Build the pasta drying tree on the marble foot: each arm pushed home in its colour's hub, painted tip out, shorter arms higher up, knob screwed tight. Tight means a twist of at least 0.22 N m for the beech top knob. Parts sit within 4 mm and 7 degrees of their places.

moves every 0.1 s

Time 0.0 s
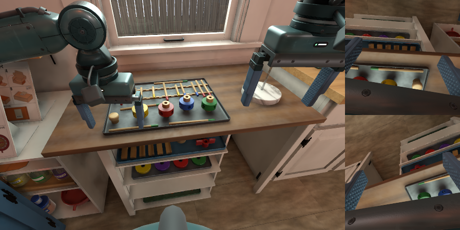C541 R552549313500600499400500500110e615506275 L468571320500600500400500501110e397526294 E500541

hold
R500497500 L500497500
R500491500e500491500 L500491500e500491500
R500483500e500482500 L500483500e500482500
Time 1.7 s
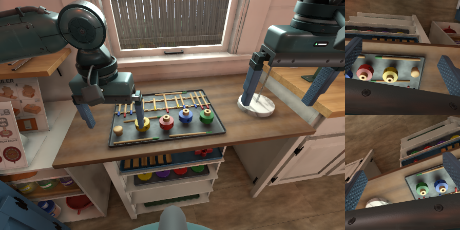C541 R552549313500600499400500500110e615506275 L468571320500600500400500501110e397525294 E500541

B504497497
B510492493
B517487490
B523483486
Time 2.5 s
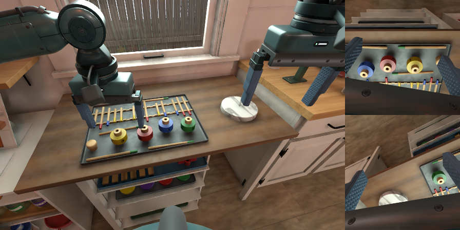C541 R552548313500600500400500500110e615506275 L468571320500600500400500501110e397525294 E500541

B543466472
B546464470
B547463469
B547461469
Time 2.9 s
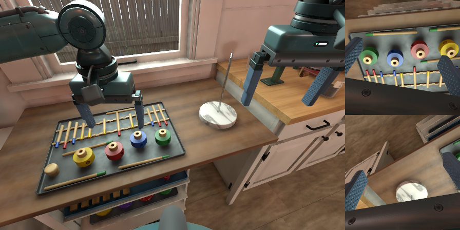C541 R552549313500600499400500500110e618506276 L468571320500600500400500501110e400525298 E500541

B547461469
B546463469
B545465470
B542467472
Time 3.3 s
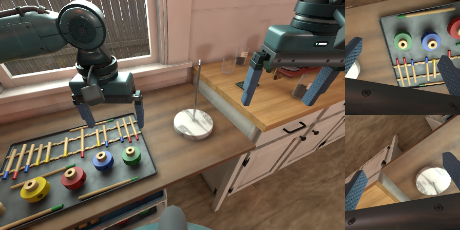C541 R552549313500600499400500500110e617506276 L468571320500600500400500501110e400525298 E500541

B539469475
B535472477
B531475480
B526479483
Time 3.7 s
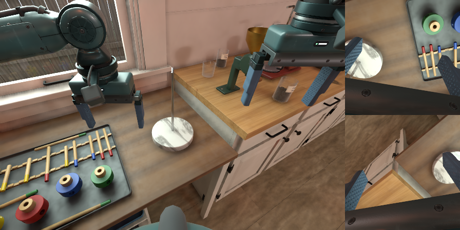C541 R552549313500600499400500500110e615506274 L468571320500600500400500501110e397525294 E500541

B521484487
B515489490
B509494494
hold
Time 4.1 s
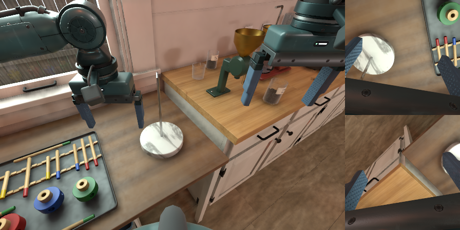C541 R552549313500600499400500500110e615506274 L468571320500600500400500501110e397525294 E500541

hold
hold
E512502
E537507
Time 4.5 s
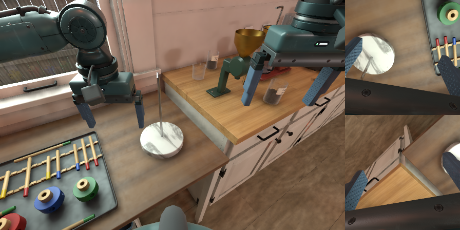C541 R552548313500600499400500500110e615506274 L468571320500600500400500501110e397525294 E500541

E564513
E578516
E568514
hold
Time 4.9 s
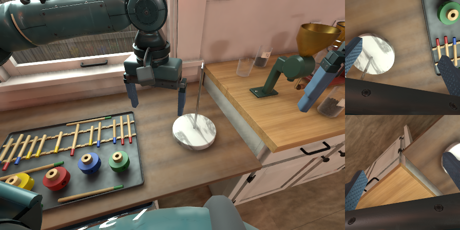C545 R575547295500600499404500529110e623505240 L496569326500600500405500530110e421524322 E517544

hold
hold
hold
hold
hold
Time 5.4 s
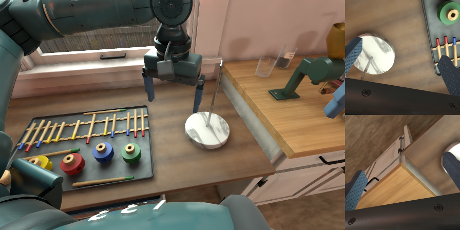C545 R579547291500600499406500535110e623504232 L502569327500600500407500536110e427524328 E521545

hold
R499501502499503505460 L496504499498495498460
R498502504498506510460 L492509499496489496460
R497502507498509516460 L487514498494483494460
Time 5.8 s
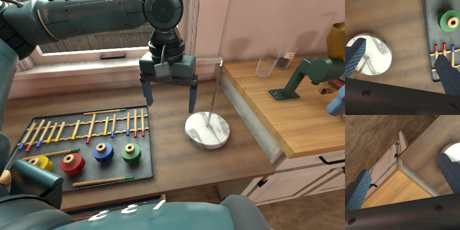C545 R578548292490599498409491541092e624506232 L500572326505600496403505525096e424526327 E521545

R496502509497512520460 L484516497492478493460
R496503509496514522468 L482518497491476492500
R496503510496514523500 L482518498491476492500
R496502511497513523500 L482518498491476492500
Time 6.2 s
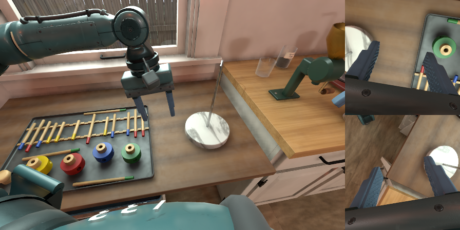C545 R577549295461592498424469558061e628514230 L493579326518598488402517492064e409533321 E521545

R497501511497513522500e507515492 L482517498491476492500
R497501511496514522500e506514491 L482517498491476492500
R497501511496514523500e506517491 L482518499491476492500
R498500511497513523500e506518491 L483518499491476492500
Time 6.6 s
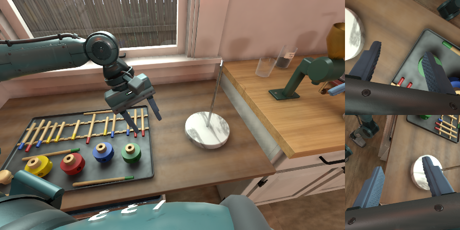C545 R575549301429570506456450574056e631521226 L484587325537592485417525451060e394539309 E521545

R499500511497513522500 L483517500491476492500
R499500512496514523500 L482517500491476492500
R499500512496514523500 L481518500492476492500
R500499513497513522500 L482517500492476492500
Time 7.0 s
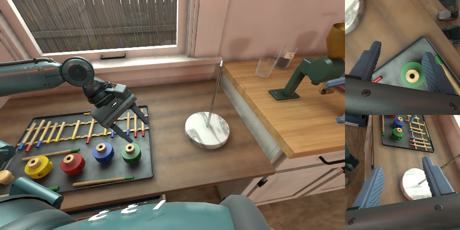C545 R574549305413547517487445582056e633529222 L477594325551585488440525424060e383541295 E521545

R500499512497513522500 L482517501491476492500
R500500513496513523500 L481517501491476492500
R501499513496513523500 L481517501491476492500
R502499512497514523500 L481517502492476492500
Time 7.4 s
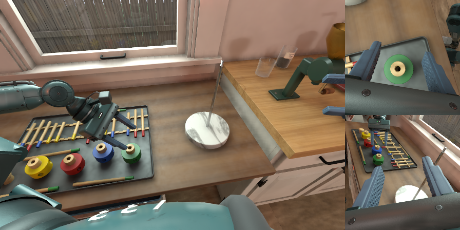C545 R575549312408513536526453584056e634536218 L468603325565576500480517404060e377540281 E521545

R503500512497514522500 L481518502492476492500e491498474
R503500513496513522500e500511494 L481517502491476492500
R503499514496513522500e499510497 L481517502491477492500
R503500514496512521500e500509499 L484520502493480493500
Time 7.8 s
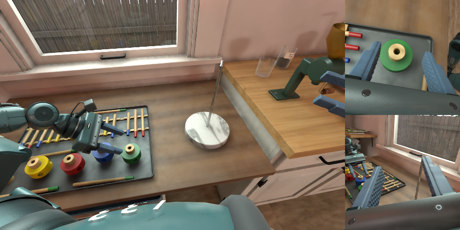C545 R576549317415489552553468579056e635541216 L461609326571569513513506401060e374538271 E521545

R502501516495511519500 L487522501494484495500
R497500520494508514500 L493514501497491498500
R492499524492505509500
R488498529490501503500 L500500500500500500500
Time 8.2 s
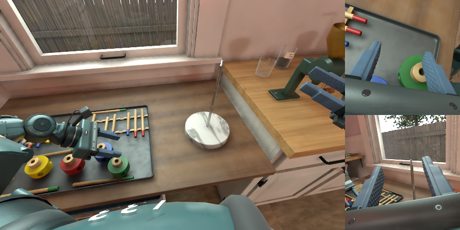C545 R574549327427478565567491573056e634544220 L457615327571567521528500404060e373538269 E521545

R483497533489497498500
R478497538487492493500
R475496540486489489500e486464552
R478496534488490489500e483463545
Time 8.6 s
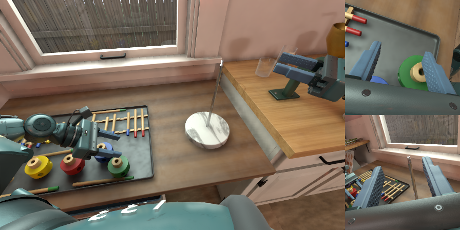C545 R566548342419496558558498581056e630536239 L457615327571567521528500404060e373538269 E521545

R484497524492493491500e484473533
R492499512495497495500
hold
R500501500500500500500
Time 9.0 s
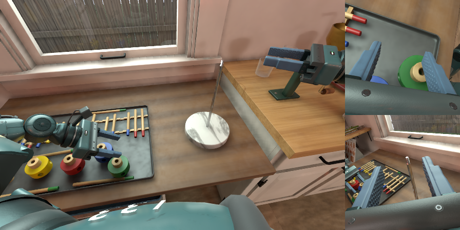C545 R561547348415508553553500585056e626528248 L457615327571567521528500404060e373538269 E521545

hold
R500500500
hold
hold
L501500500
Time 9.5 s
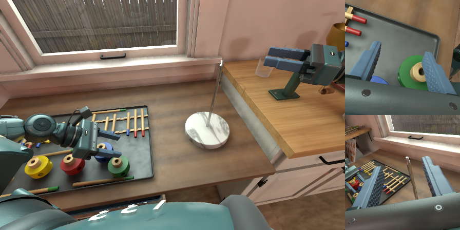C545 R561547348415507553553500585056e626528248 L457615327571567521528500404060e373538269 E521545

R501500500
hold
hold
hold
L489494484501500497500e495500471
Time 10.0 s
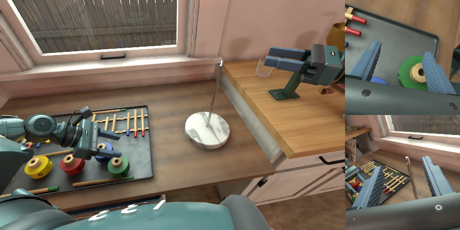C545 R562547348415507553553500585056e626528248 L458615327571567521528500404060e373538270 E521545

L479490469501500494500
L481498468502500494500
L486510476501500495500
L492510488
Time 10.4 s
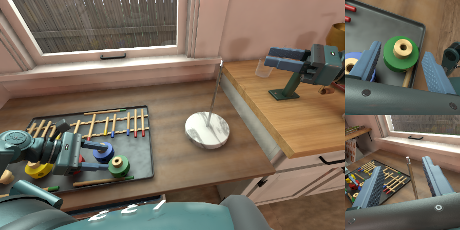C545 R562547348415507553553500585056e626528248 L450615315576561522528500404060e372540251 E521545

hold
hold
hold
L506506502
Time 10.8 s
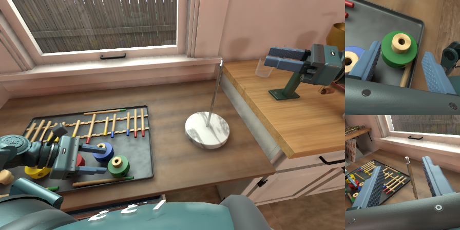C545 R562547348415507553553500585056e626528248 L449616314577560522528500404060e372540250 E521545

L512511504
L515513506501500500500
L514512505
L512510504
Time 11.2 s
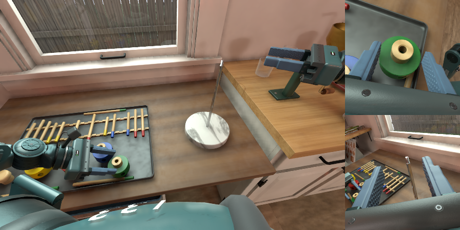C545 R562547348415507553553500585056e626528248 L455621316577560522528500404060e372543258 E521545

L509507503
L505504501
hold
hold
L500500500500500500460
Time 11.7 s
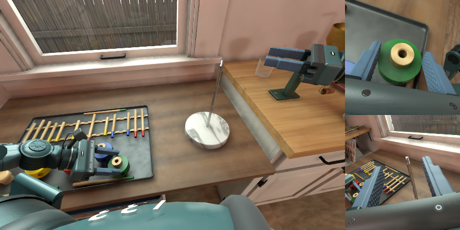C545 R562547348415507553553500585056e626528248 L457623316577560523528500404060e373544262 E521545

L500500500500500500460
L501499500500500500463
hold
L500500500
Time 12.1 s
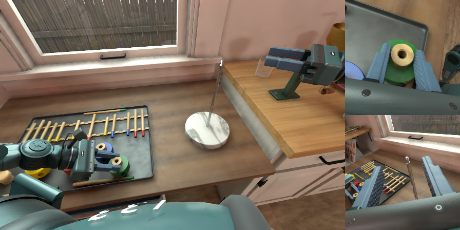C545 R562547348415507553553500585056e626528248 L457623316577560523528500404031e373543262 E521545

hold
hold
hold
L500489500
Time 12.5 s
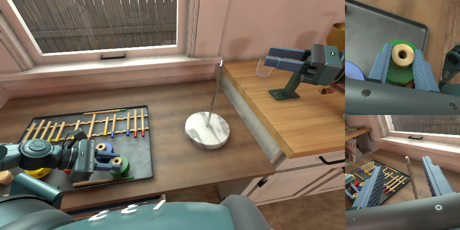C545 R562547348415507553553500585056e626528248 L457622316577560523528500404030e373544262 E521545

L500475500
Re500501500 L500458500e499483480
L503447503500501500500e500483477
L516455513500503500500
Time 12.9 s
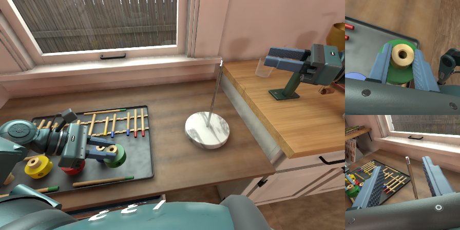C545 R562547348415507553553500585056e626529248 L458606317576561522528500404030e372537255 E521545

L531468524500504500500
L539468529500504499500
L540460529500504499500
L539457527500504500500
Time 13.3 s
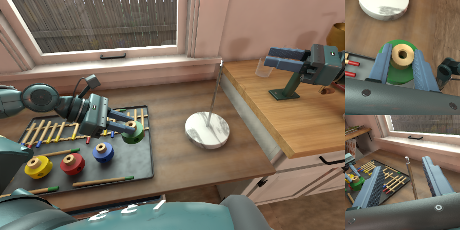C545 R562547348415507553553500585056e626529248 L473591328578561517521500402030e374537272 E521545

L539457527500504500500
L539457527500504499500
L540457525500504499500
L541456524501504499500
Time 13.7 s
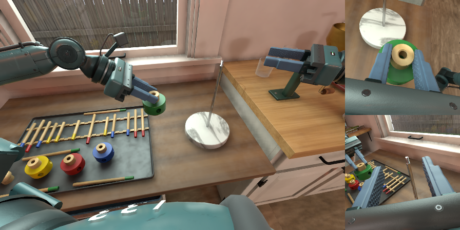C545 R562547348415507553553500585056e626529248 L490572339579561511514500401030e382541294 E521545

Re500501500 L541457524501504500500e533494547
L541457524500504500500
L541457523500504500500
L541458521500504499500
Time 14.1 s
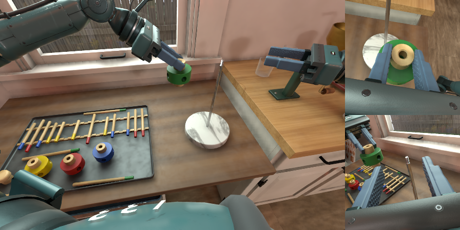C545 R562547348415507553553500585056e626529248 L511550351579561505507500400030e399537314 E521545

L542459521501504499500
L541466519501504500500
L541474517
L539486515500501499500e539487515
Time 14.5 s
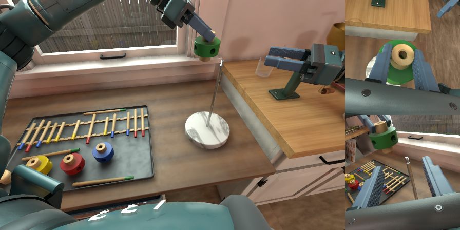C545 R562547348415507553553500585056e626528248 L529537359579561501502500400030e419531326 E521545

L536496513
L529500511
L520502508
L510501504
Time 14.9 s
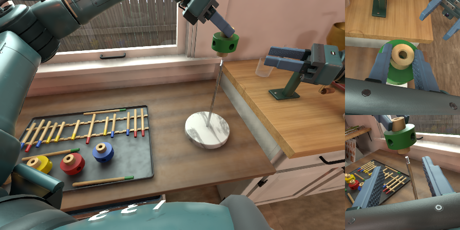C545 R562547348415507553553500585056e626528248 L540537363580560501501500400030e432528330 E521545

hold
hold
hold
L500502499
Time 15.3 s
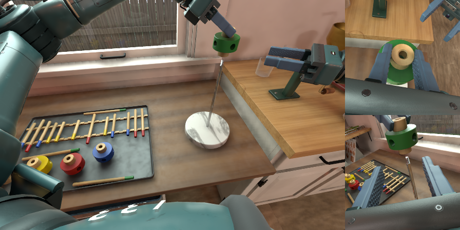C545 R562547348415507553553500585056e626528248 L540537363580560501502500400030e433528330 E521545

L500503499
L500504500
L501506500
L501509500
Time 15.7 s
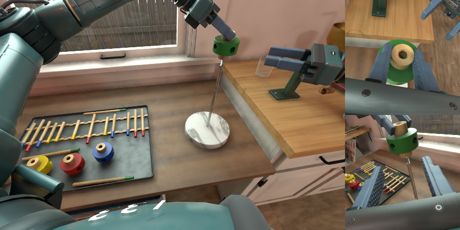C545 R562547348415507553553500585056e626528248 L541539363580560501502500400030e432529330 E521545

L500512500
L499514500499500500500
L500517500
L500522500
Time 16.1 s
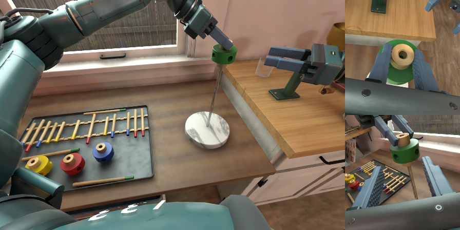C545 R562547348415507553553500585056e626529248 L541545363580560501502499400030e431533330 E521545

L500529499
L500536500
L500540500
L499543500e496517499
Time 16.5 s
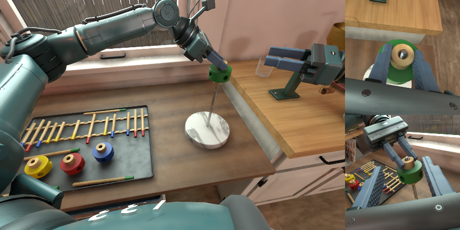C545 R562547348415507553553500585056e626529248 L541562362580560501502499400030e430540330 E521545

L499543500e497514499
L499544500500500501500
L499545500
L499543501
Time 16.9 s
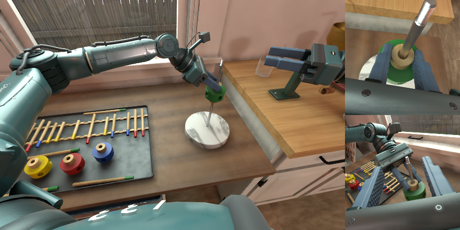C545 R562547348415507553553500585056e626529248 L541582362580560500502499400030e429548329 E521545

L499543500
L498544500
L498544501
L498543501
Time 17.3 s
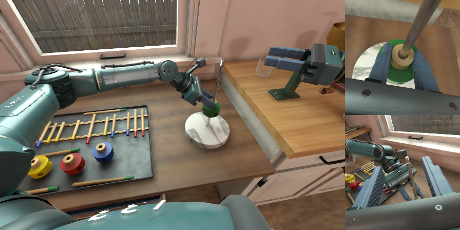C545 R562547348415507553553500585056e626528248 L541601362580560500502499400030e430558328 E521545

L498541500501501501500e505518496
L498534500e505514497
L498526501500500500500e504512497
L498517501
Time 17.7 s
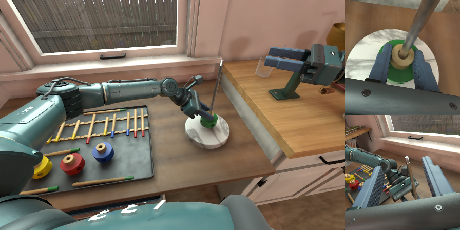C545 R562547348415507553553500585056e626529248 L541615362580560500501499400030e432565326 E521545

L498510501
L498504501
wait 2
L496503500
L493503500
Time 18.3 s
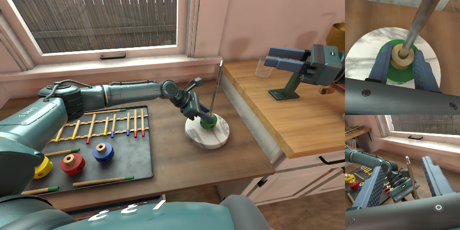C545 R562547348415507553553500585056e626529248 L541616363580560500501499400030e433567326 E521545

L490503499
L486503498
L483503497
L482504497
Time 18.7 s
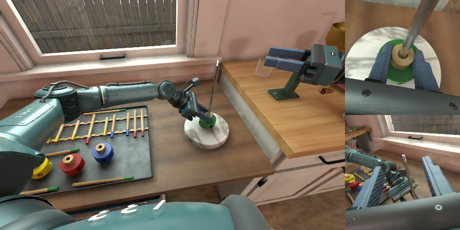C545 R562547348415507553553500585056e626529248 L539615362581558501501500400030e430567325 E521545

L483504497
L486502498
L490502500
L493502501
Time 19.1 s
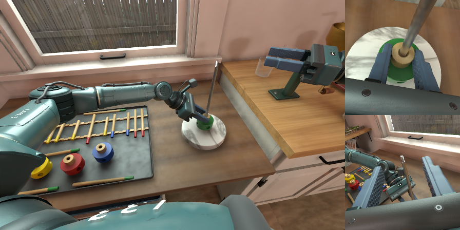C545 R562547348415507553553500585056e626529248 L536616361581559501501500400031e428567325 E521545

L494502501
hold
hold
L494502501499500502522
hold
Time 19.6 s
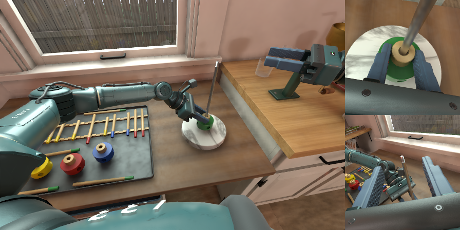C545 R562547348415507553553500585056e626529248 L536617362580559500501499400037e428567325 E521545

hold
hold
hold
hold
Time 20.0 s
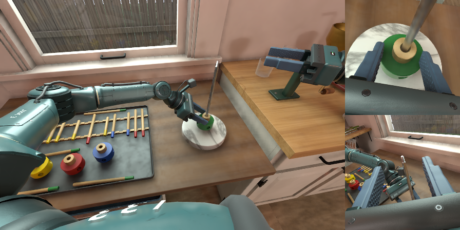C545 R562547348415507553553500585056e626529248 L535617362580560500501499400052e427567325 E521545

L497497500500500500500
L491492500
R498507501499500499500 L483484499
R495519503498499497500 L473478499
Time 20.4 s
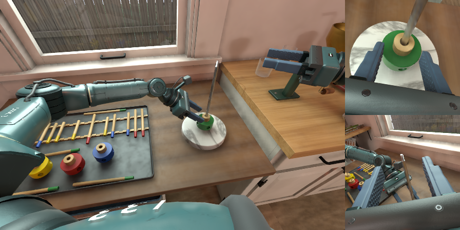C545 R561548348415508553553500585056e626529248 L531613361580560501501499400052e423565324 E521545

R490535505497498494500e494505513 L464479497500500501500
R486551508495498492500e490507520 L456486494500499504500
R483560509494498490500e487510524 L448494491499499508475
R483563509494498489500e485513526 L442500489498498511500
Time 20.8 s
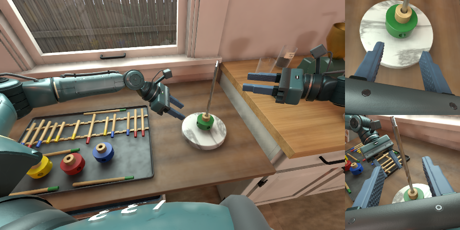C545 R555572352416523548550500587056e622532256 L509607358575567502503499400052e408558318 E521545

R483562509494498489500e482514528 L439504487498498512500
R483562509494498489500e480515527 L438505486498498513500
R483558509495498490500e479517525 L438505486498498513500
R483552509495498492500e476517526 L438505486498498513500
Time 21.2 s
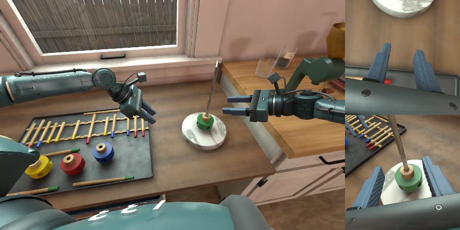C545 R547598355419540542546500589056e613539268 L482609352561580503507498400029e392550306 E521545

R482544509496498493500 L438505486498498513500
R480535510497499495500 L437505486498498513500
R480526511499500497500 L438504487498498513500
R479519511 L438504487498498513500
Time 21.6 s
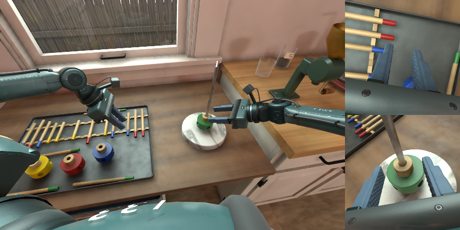C545 R540611359421546539545500590056e603547277 L457611347546589502511497401027e382544293 E521545

R481513509500500499500 L438504486498498513500
R485509507 L437504486498497513500
R491504505 L438504486498498513500
R497502502 L438503486498498514500e490492472
